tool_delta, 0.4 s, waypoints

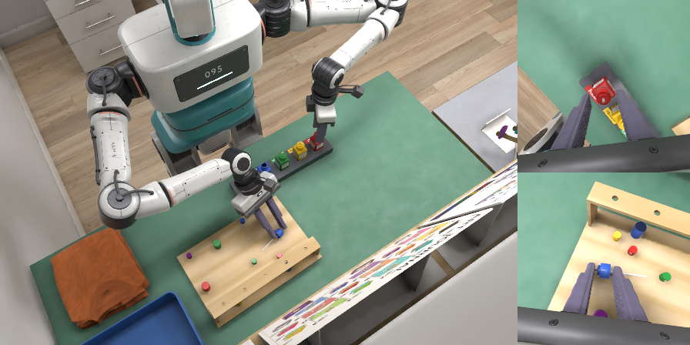R 18 1144 429, 40 83 -39, -70 0 -72, 29. L 146 1069 708, 0 100 0, 6 0 -100, 42. Base. Camera 1178, -3 88 47, 100 3 0

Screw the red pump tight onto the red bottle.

R500500500 L500499516500499500460 B500500500
